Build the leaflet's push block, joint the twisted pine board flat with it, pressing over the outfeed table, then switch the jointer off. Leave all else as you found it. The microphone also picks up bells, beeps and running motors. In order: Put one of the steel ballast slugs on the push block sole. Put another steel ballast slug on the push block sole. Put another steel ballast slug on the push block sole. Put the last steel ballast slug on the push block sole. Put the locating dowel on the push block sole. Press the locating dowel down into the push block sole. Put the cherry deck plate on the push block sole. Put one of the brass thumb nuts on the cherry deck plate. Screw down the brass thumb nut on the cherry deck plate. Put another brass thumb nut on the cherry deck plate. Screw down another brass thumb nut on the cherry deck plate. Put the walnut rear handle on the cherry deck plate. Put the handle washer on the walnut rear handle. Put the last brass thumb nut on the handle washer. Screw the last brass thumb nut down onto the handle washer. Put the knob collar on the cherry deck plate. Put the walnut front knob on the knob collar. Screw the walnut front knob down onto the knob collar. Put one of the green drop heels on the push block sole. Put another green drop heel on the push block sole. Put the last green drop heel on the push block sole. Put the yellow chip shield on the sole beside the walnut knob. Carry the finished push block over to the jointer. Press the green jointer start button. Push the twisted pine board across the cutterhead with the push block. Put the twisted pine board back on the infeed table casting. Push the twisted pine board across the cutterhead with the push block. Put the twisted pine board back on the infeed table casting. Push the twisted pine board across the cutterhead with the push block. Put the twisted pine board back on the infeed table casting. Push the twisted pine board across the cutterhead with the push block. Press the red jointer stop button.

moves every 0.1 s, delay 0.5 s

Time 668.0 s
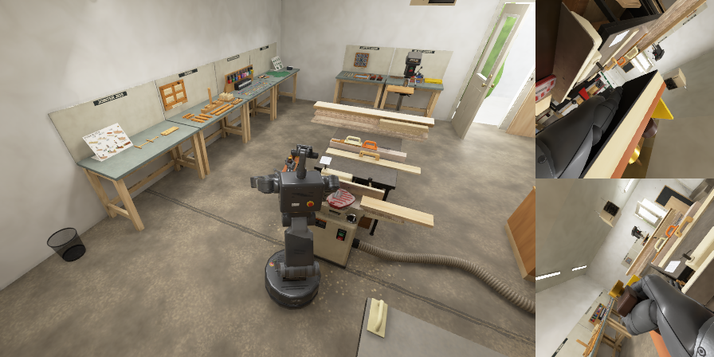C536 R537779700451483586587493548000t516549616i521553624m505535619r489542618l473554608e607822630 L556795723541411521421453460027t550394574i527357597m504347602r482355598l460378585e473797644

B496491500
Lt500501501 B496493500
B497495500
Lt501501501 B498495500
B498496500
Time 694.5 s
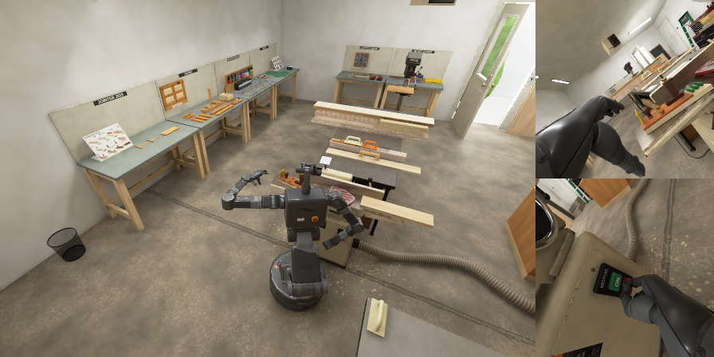C536 R646936620504528596586548483000t533578595i528606624m505540564r490538559l478537554e669856579 L486817682543578545446562444096t515512623i521394624m504394625r488393622l472398603e424790577

R503500506
R503500506
R503500506
R503499507
R503499507
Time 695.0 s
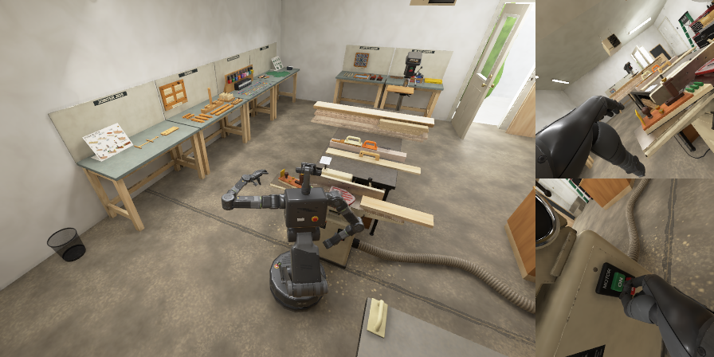C536 R647936623504528596586548483000t533578595i528606624m505540564r490538559l478537554e670856580 L486817682543578545446562444096t515512623i521394624m504394625r488393622l472398603e424790577

R503500506
R504500507
R504500507i501504497
R504500508i501505497
R505500510i501505496
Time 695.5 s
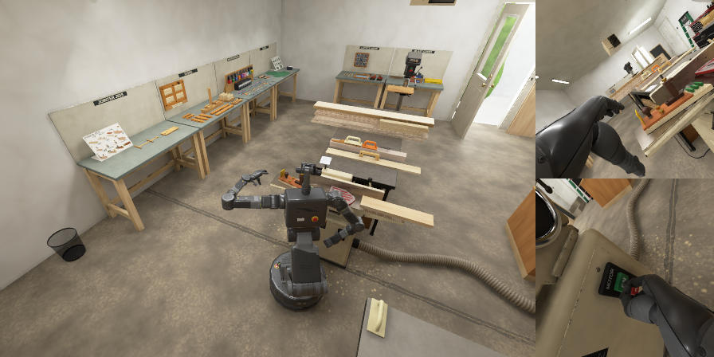C536 R648936626504528596586548483000t533578595i528606624m505540564r490538559l478537554e670855581 L486817682543578545446562444096t515512623i521394624m504394625r488393622l472398603e424790577

R500500501500499500500i502506495
R501500500i503505495
Ri504504495
Ri503505496
Ri503502499
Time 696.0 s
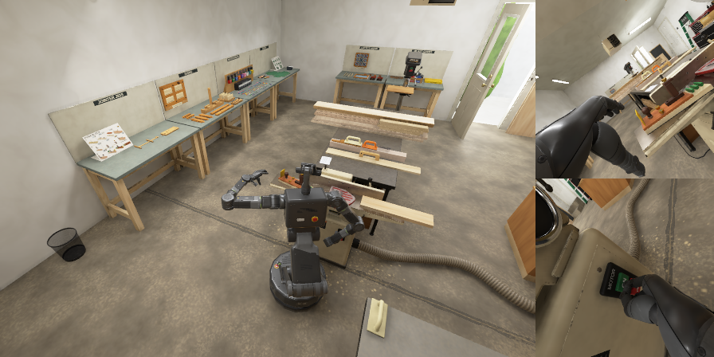C536 R649936627505529596586548481000t533578595i527606624m505540564r490538559l478537554e671855581 L486817682544578545446563444096t515512623i521394624m504394625r488393622l472398603e424790577

hold
R499500497
R495500488i502499501
R490497478i501498502
R486492468i499500502
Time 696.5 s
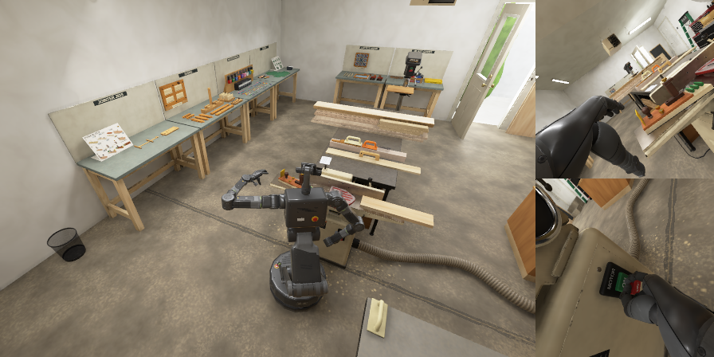C536 R649937627505529596586548482000t533578595i529613617m505540564r490538559l478537554e671855581 L486817682543578545446562444096t515512623i521394624m504394625r488393622l472398603e424790577

R486482463i498498502e501498485
R489469464i498498502e508491487
R494467473e511489490
R498480486501500500500
hold
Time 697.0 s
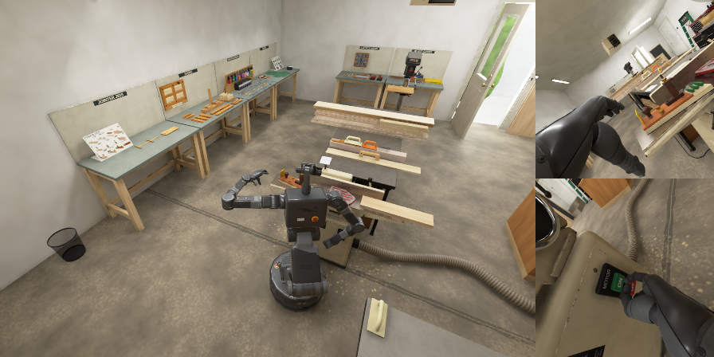C536 R646936621504529596586548482000t533578595i531612619m505540564r490538559l478537554e670855579 L486817683543578545446562444096t515512623i521394624m504394625r488393622l472398603e424790577

R501499501
hold
hold
hold
hold
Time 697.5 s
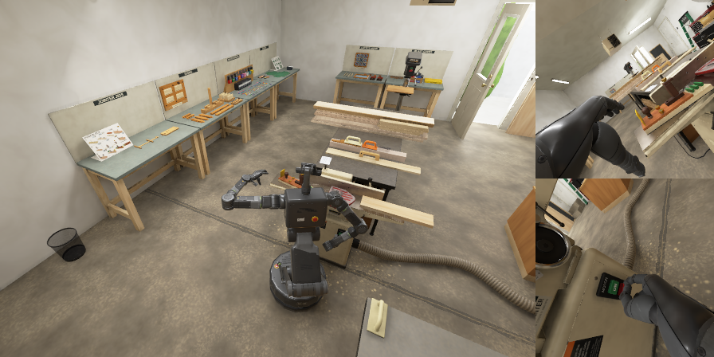C536 R642925607504528596586548482000t533578595i529610622m505540564r490538559l478537554e673852573 L486817682543578545446562444096t515512623i521394624m504394625r488393622l472398603e424790577

hold
hold
hold
Rt500495506i499499500m500499503
Rt497473524i497498502m500499521r500495508l500499502
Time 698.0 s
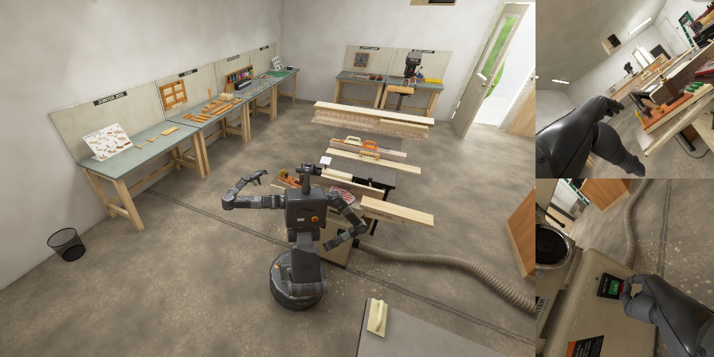C536 R642924607504528596586548483000t533578595i529610622m505540564r490538559l478537554e673852572 L486817682543578545446562444096t515512623i521394624m504394625r488393622l472398603e424790577

Rt491443531i494497502m499522551r499504539l501497524
Rt486427523i494496502m499554556r496543562l498517549
Rt485434506m499564538r497572550l493556548
Rm499547512l491566525
Rm500522500l497546501
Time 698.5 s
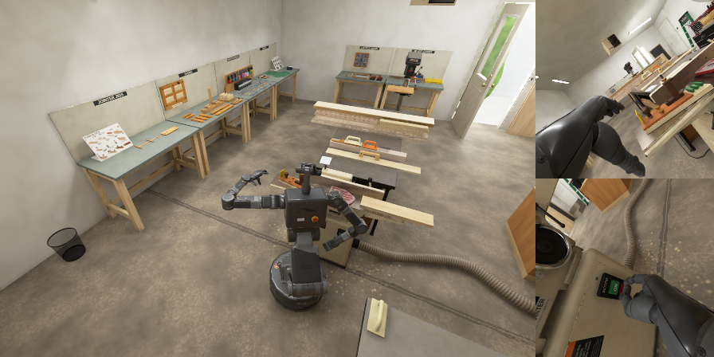C536 R642924607504528596586548482000t533576598i528609622m505539566r490538559l478537554e673852572 L486817682543578545446562444096t515512623i521394624m504394625r488393622l472398603e424790577

Rr501511498l500520493
Rl501509495
Rr500502500
Rl500502499
hold
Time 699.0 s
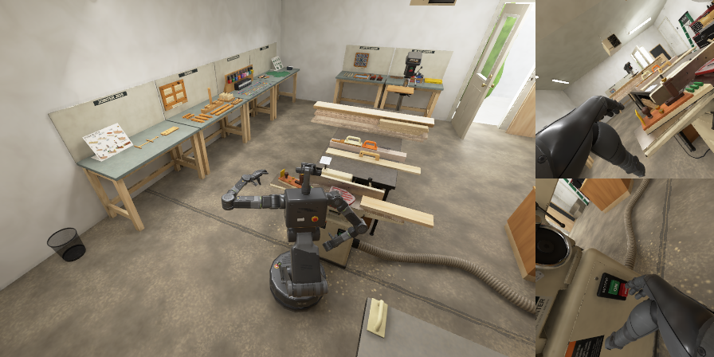C536 R642925607504528596586548483094t517494625i522606624m504599626r487596623l472583610e673852572 L486817682543578545446562444096t515512623i521394624m504394625r488393622l472398603e424790577

hold
hold
hold
hold
hold
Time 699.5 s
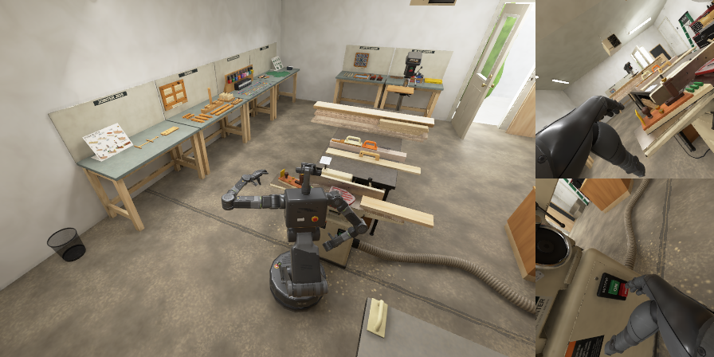C536 R642924607504528596586548482096t515488623i522606624m504606625r487607622l472604602e673852572 L486817682543578545446562444096t515512623i521394624m504394625r488393622l472398603e424790577

hold
hold
hold
Re500500504
R500500501e499502511
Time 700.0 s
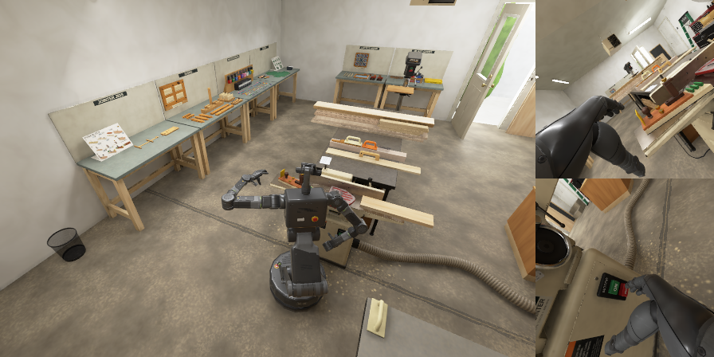C536 R642924607504528596586548482096t515488623i522606624m504606625r487607622l472604602e673852572 L486817682543578545446562444096t515512623i521394624m504394625r488393622l472398603e424790577

Re499503518
Re499504520
Rt500502501i499498501m500499500e498503520 Lt500497501i500501500l500501500
R504496499499499499500t500511502i499489502m500494500r500494500l500496502 Lt500490502i500506502m500506500r500506500l500506503
R509490497499496498500t500517501i500484501m500488500r500488500l500492504 L501499501t500485501i500511501m500512500r500512500l500510505
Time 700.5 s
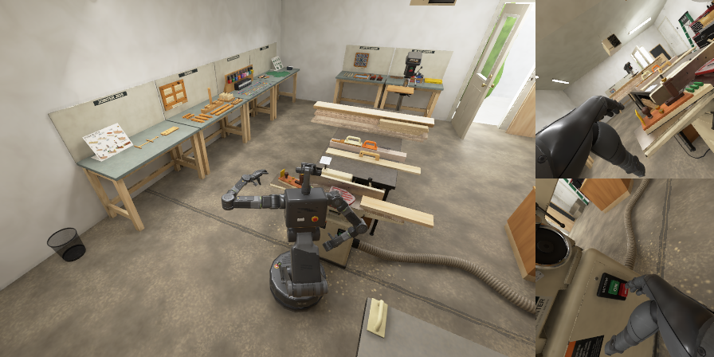C536 R642924607504528596586548482096t515488623i522606624m504606625r487607622l472604602e673852573 L486817682543578545446562444096t515512623i521394624m504394625r488393622l472398603e424790577

R519481492498493495500t500514500i500487500m500488500r500489500 L502499502t500487500i500515501m500512500r500512500l500512504
R528471489497489493500t500509500i500491500m500488500r500489500 L502498503500501500500t500491500m500512500r500511500
R536464485495487491500t500504500i500495500m500488500r500489500l501494503 Lt499496500i500510500m500512500r500512500l500504501
R539460484495485490500t500506500i500495500m500494500r500490500l501490503 Lt500494500i500504500m500510500r500510500l500502500
R540459484495484489500m500495500r500496500l500490502 Lt500496500i500504500m500505500r500505500
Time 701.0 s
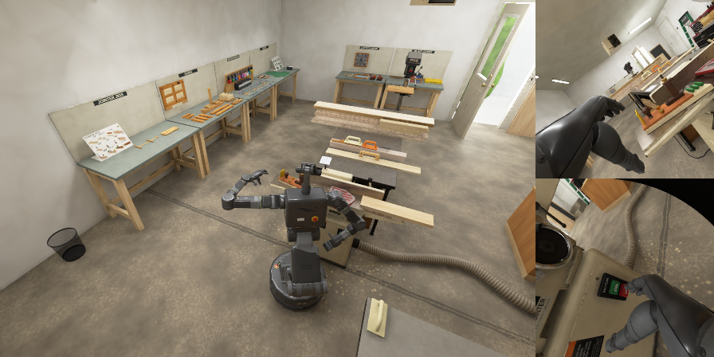C536 R643924607503529596587547483091t515494625i521599626m504603625r487603622l472602604e672853581 L486817683543578545446562444094t515506625i521397625m504397625r488397622l473403606e424790577

R541458484495484489500t500507500i500497500m500499500r500497500l500494501 Lt500497500i500503500m500502500r500502500
R540458483496485490500t501521497i500489499m500493499 Li500501500m500501500
R539458484496485490500t500504500i500497500m500498500 Lt500494500i500503500m500503500
R539459484496485490500t500494500i500502500 Lt500499500i500500499m500501500
R539459485495485490500 Lt500494500i500503500m500502500
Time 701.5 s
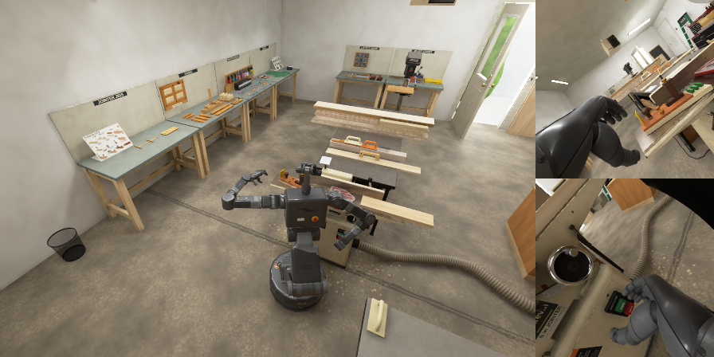C536 R657908600488536592594534499062t515509624i521585625m504586625r487585622l473589609e686837581 L486816683544578545445563444062t515492625i521414626m504416626r488416622l473414609e424791578

R540458484495485489500 Lt500502500i501500500m500499500
R540457484495484489500
R539457484495484490500 Li500499500
R538458485496485490500
R533461492497487491500
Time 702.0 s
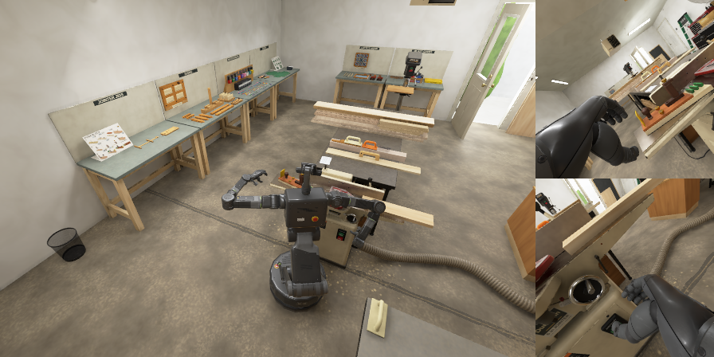C536 R677888591471547583596518523052t515515624i521581625m504582625r488584622l472586609e698810582 L486816683544578545445563444055t515488625i521417625m504418626r488416622l473415609e424791578

R524464502499489493500e496468507
R509468517502494497500
R495472533505499500500
R485477544507502503500
R481479548508503504500
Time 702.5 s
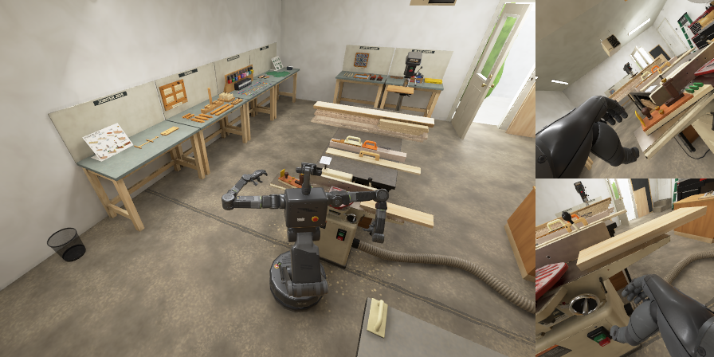C536 R696867582460560569588504547057t515511624i521583625m504583625r488584622l472586609e699788587 L486816683544578545445562444057t515489625i521417625m504417626r488416622l473415609e424791578

R480479549508503504500
R480479550508503504500
R480479550509503504500
R479479551509503505500
R479479550508503504500
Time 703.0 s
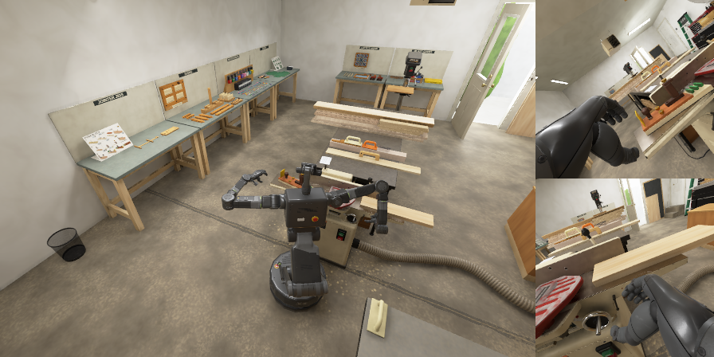C536 R697853595458557570585499552057t515511624i521583625m504583625r487584622l472586609e696770591 L486816683544578545445562444057t515489625i521417625m504417626r488416622l473415609e424791578

R480479550508503504500
R480480549508503504500
R480480550508503505500e493488498
R480479550508503504500e495492497
R480479551508503504500e498496495
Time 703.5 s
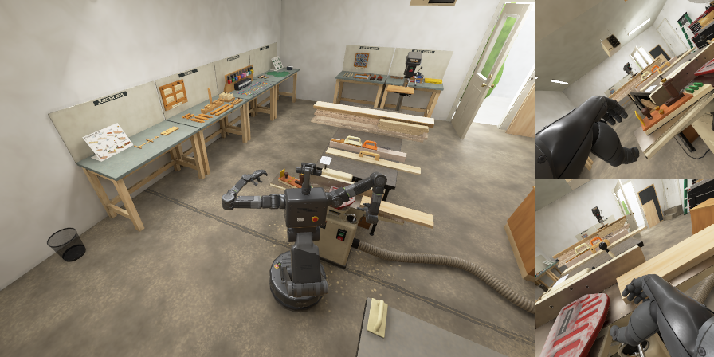C536 R687842620458543580588498547057t515511624i521583625m504583625r487584622l472586609e690755594 L486816683544578545445562444057t515489625i521417625m504417626r488416622l473415609e424791578

R480479550509503504500e502502494
R480480549508503505500e505508495
R480481549508504505500e509515496
R480480550508504504500e513522498
R480480550508503504500e516530502
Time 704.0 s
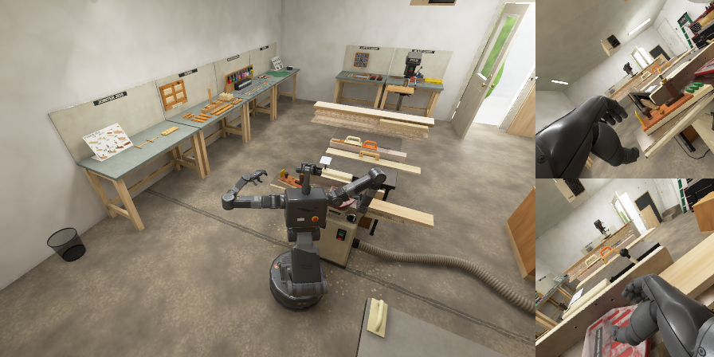C536 R677831646460528587591498542057t515511624i521583625m504583625r487584622l472586609e686747592 L486816683544578545445562444057t515489625i521417625m504417626r488416622l473415609e424790578

R479480550508503504500e519540505
R475485545507502504500e520553508
R470491536505501503500e519565508
R463498525503500501500e518582504
R459505514501499500500
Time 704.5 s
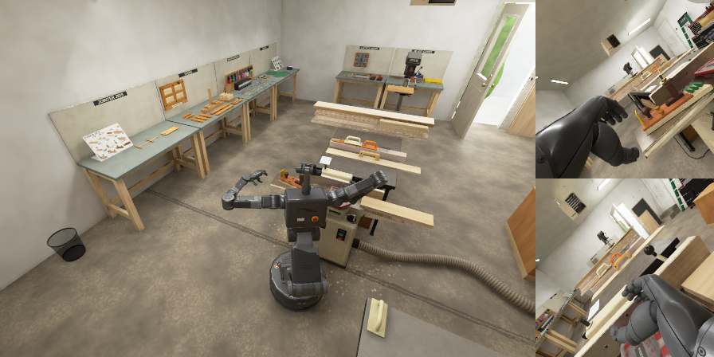C536 R668822669463513592593499537057t515511624i521583625m504583625r487584622l472586609e689753590 L486817683544578544445562444057t515489625i521417625m504417626r488416622l473415609e424791578

R456509507500498500500e497610500
R450510506499497500500e482608509
R444510507499496499500e467600519
R443511507499496499500
R444512507499496499500
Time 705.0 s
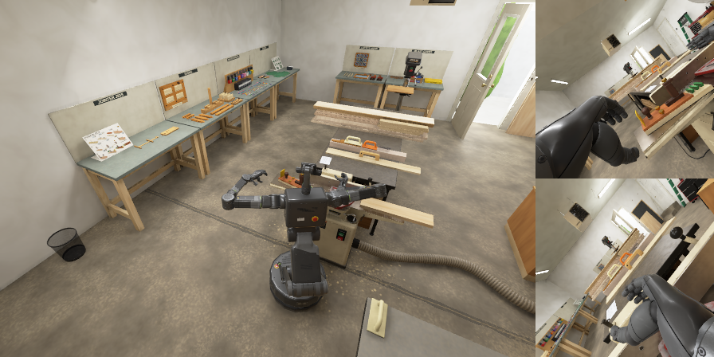C536 R652815690465501593593500535057t515511624i521583625m504583625r487584622l472586609e698781593 L486817683544578544445562444057t515489625i521417625m504417626r488416622l473415609e424791578

R443512507499496499500
R443511507499496499500
R443511506499495500500
R445511506499495500500
R447511506499496500500
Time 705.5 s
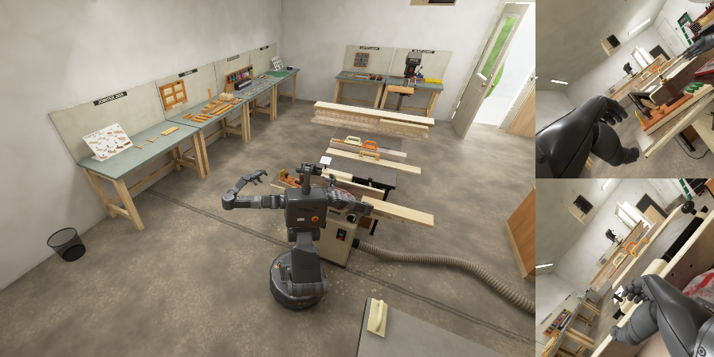C536 R626820693460503592592500540057t515511624i521583625m504583625r487584622l472586609e688832599 L486816683544578545445562444057t515489625i521417625m504417626r488416622l473415609e424791578

R454509505499497499500e460516519
R465507504499497500500
R478504503499498500500
R489502501
hold
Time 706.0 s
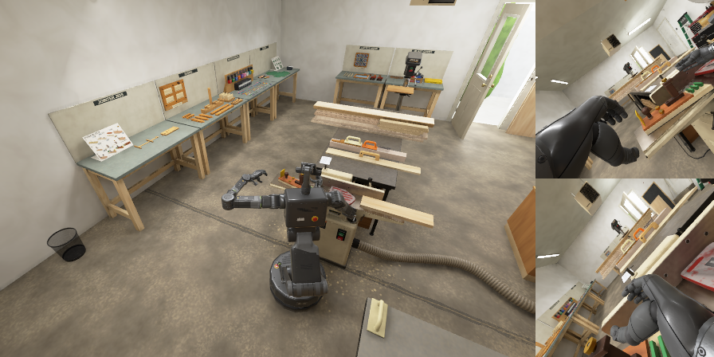C536 R597826697453505588588500547057t515511624i521583625m504583625r487584622l472586609e664854613 L486817683544578544445562444057t515489625i521417625m504417626r488416622l473415609e424791578

hold
hold
hold
hold
hold
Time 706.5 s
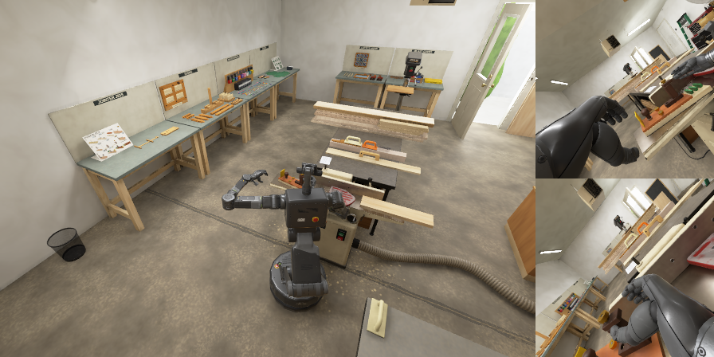C536 R585828698452506587587499549057t515511624i521583625m504583625r487583622l472586609e651859619 L487816682544578545445563444057t515489625i521417625m504417626r488416622l473415609e424791578

L497501504
hold
hold
hold
L498501502
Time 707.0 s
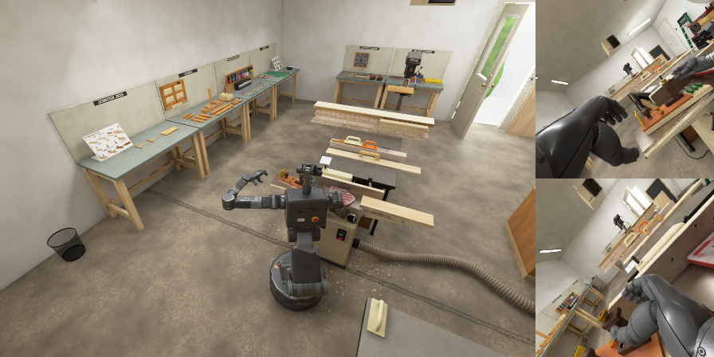C536 R585829698451506587587500549057t515511624i521583625m504583625r487583622l472586609e650859619 L487816683544578545445562444057t515489625i521417625m504417626r488416622l473415609e424791578

hold
hold
hold
hold
hold
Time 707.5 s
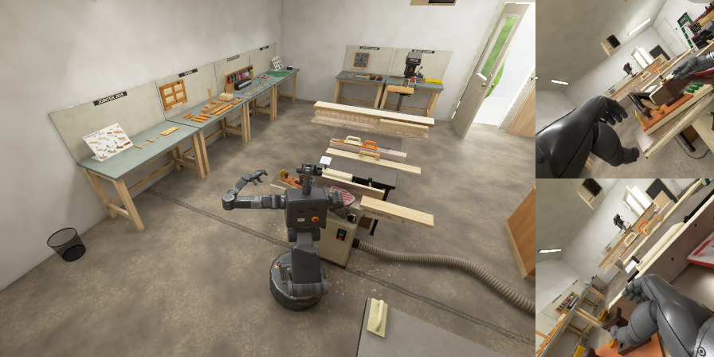C536 R585829698451506587587500549057t515511624i521583625m504583625r487583622l472586609e650859619 L486816683544578545445563444057t515489625i521417625m504417626r488416622l473415609e424791579

hold
hold
Re508489513
Re515478524
R499501503499500500500
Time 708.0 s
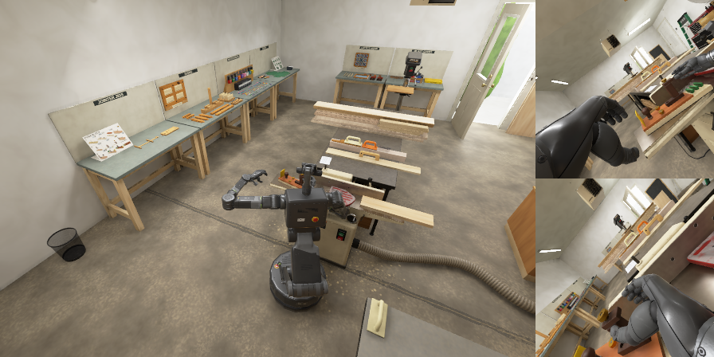C536 R585829698451506587587500549057t515511624i521583625m504583625r487583622l472586609e650859619 L486816683544578545445562444057t515489625i521417625m504417626r488416622l473415609e424791578

hold
hold
hold
hold
R501500502
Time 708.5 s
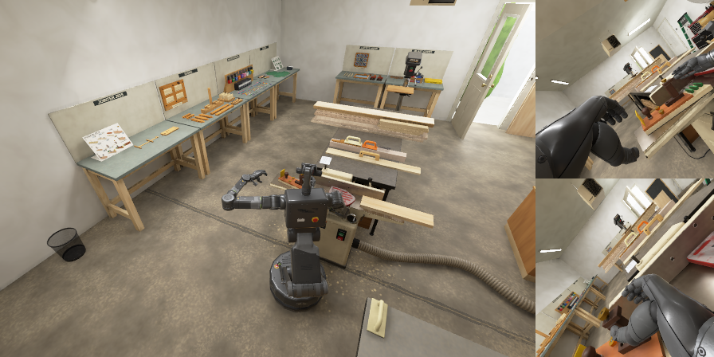C536 R584829698451507587587500549057t515511624i521583625m504583625r487583622l472586609e651858620 L486816683544578545445563444057t515489625i521417625m504417626r488416622l473415609e424791578

R502498499
R503497497
R504495495
R504496497
hold
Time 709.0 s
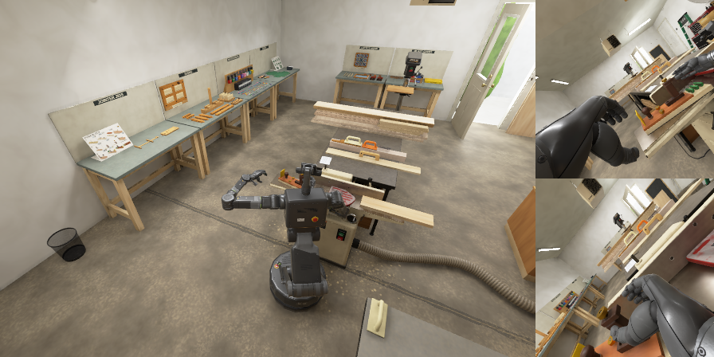C536 R584830698451508587587500549057t515511624i521583625m504583625r487583622l472586609e651859619 L486817683544578545445563444057t515489625i521417625m504417626r488416622l473415609e424791578

R502500501
hold
hold
hold
hold
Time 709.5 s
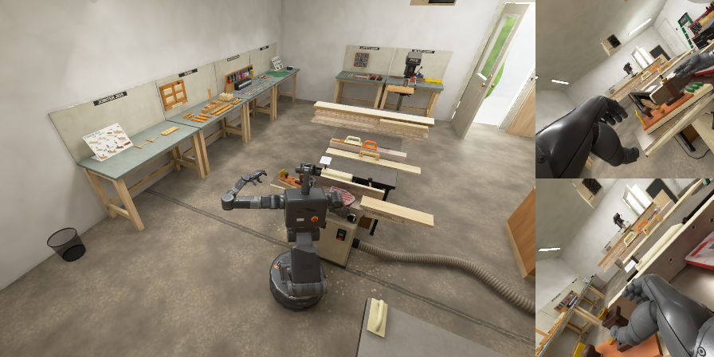C536 R585828696451508587587500549057t515511624i521583625m504583625r487583622l472586609e652858618 L485817683544578545446563444057t515489625i521417625m504417626r488416622l473415609e424791578

hold
hold
hold
hold
hold
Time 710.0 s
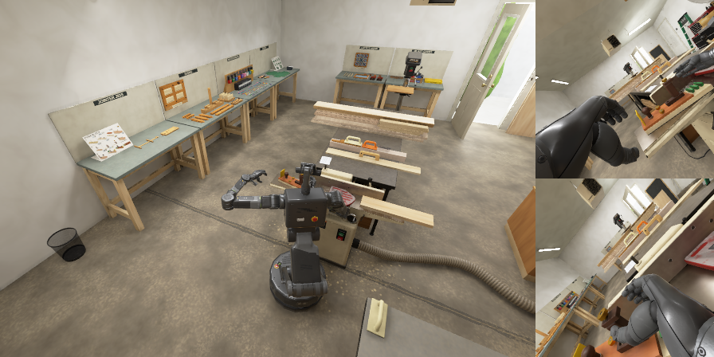C536 R585828696451508587587500549057t515511624i521583625m504583625r487583622l472586609e653858618 L485817683544578545446563444057t515489625i521417625m504417626r488416622l473415609e424791578

hold
hold
hold
hold
hold
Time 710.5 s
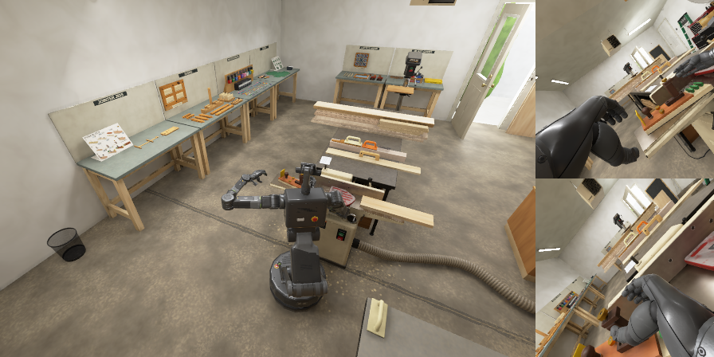C536 R585828696451507587587500549057t515511624i521583625m504583625r487583622l472586609e653858618 L485817683544578545445563444057t515489625i521417625m504417626r488416622l473415609e424791578

hold
hold
hold
hold
hold
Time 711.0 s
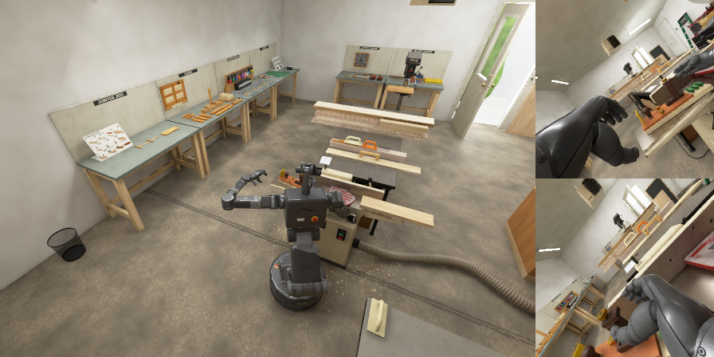C536 R585828696451507587587500549057t515511624i521583625m504583625r487583622l472586609e653858618 L485817683544578545446563444057t515489625i521417625m504417626r488416622l473415609e424791578

hold
hold
hold
hold
hold
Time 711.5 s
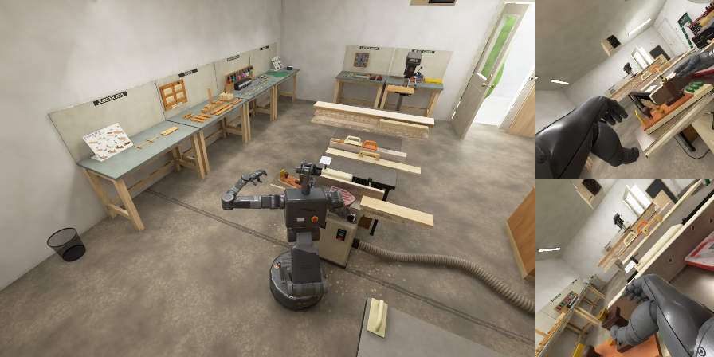C536 R585828696451507587587500549057t515511624i521583625m504583625r487583622l472586609e653858618 L485817683544578545446563444057t515489625i521417625m504417626r488416622l473415609e424791578

hold
hold
hold
hold
hold
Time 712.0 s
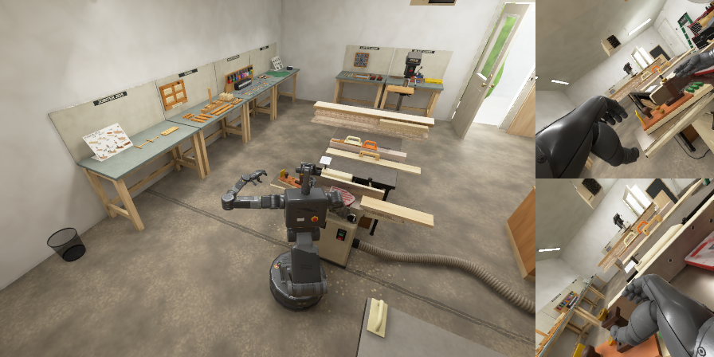C536 R585828696451507587587500549057t515511624i521583625m504583625r487583622l472586609e653858618 L485817683544578545446563444057t515489625i521417625m504417626r488416622l473415609e424791578

hold
hold
hold
hold
hold
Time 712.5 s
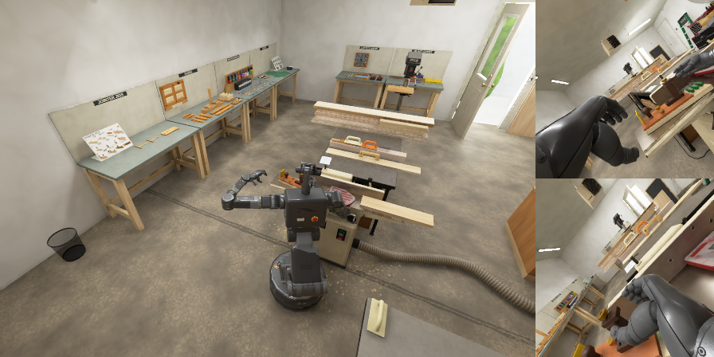C536 R585828696451507587587500549057t515511624i521583625m504583625r487583622l472586609e653858618 L485817683544578545446563444057t515489625i521417625m504417626r488416622l473415609e424791578

B492500500
B479501500
B467501500
B467501500
B478500500
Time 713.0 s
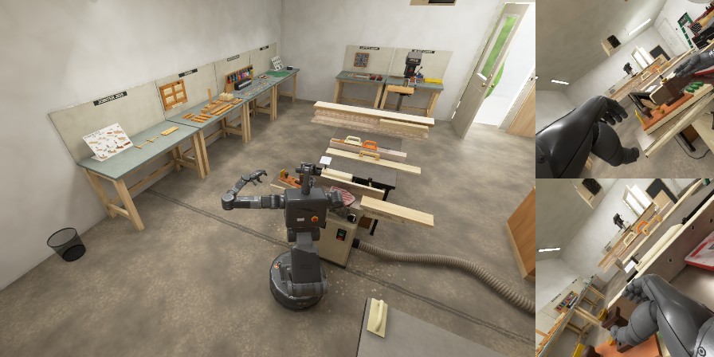C536 R585828696451507587587500549057t515511624i521583625m504583625r487583622l472586609e653858618 L485817683544578545446563444057t515489625i521417625m504417626r488416622l473415609e424791578

hold
hold
hold
hold
hold
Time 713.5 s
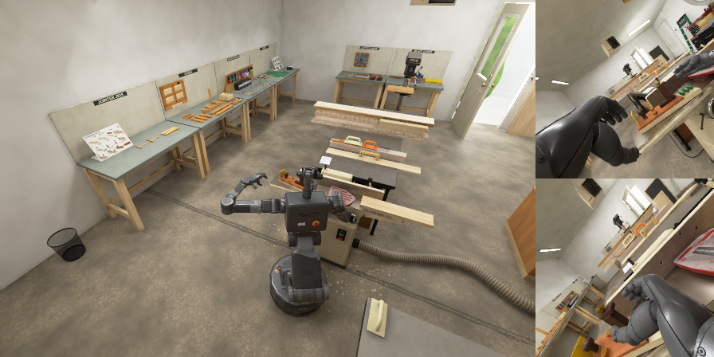C536 R585828684451507587587500549057t515511624i521583625m504583625r487583622l472586609e653859607 L486816672544578545445563444057t515489625i521417625m504417626r488416622l473415609e424790566

hold
hold
hold
hold
hold
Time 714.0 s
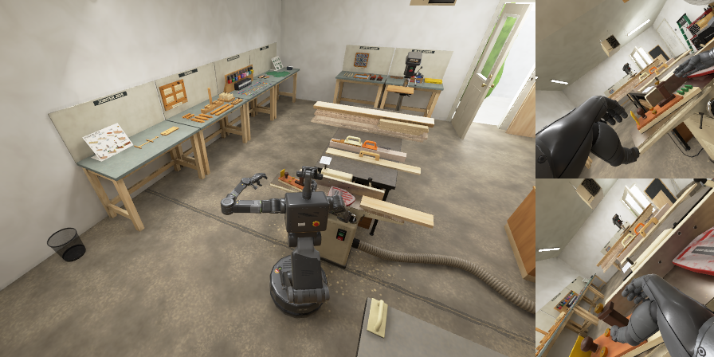C536 R585829684451508587587501549057t515511624i521583625m504583625r487583622l472586609e653859606 L486817671544578544445562444057t515489625i521417625m504417626r488416622l473415609e424791565

hold
hold
hold
L501499500
hold
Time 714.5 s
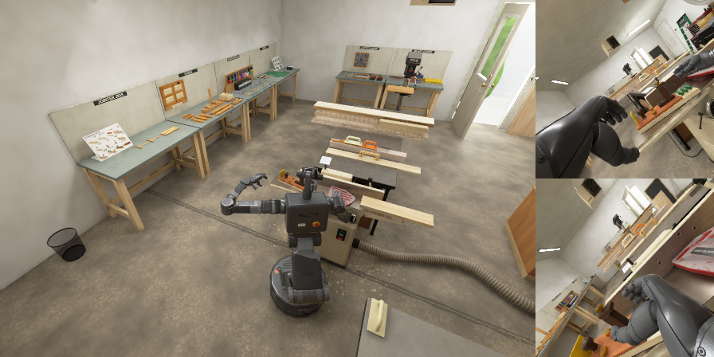C536 R585829683451508587587500549057t515511624i521583625m504583625r487583622l472586609e653859605 L486817671544578544445562444057t515489625i521417625m504417626r488416622l473415609e424791565

hold
hold
hold
hold
hold
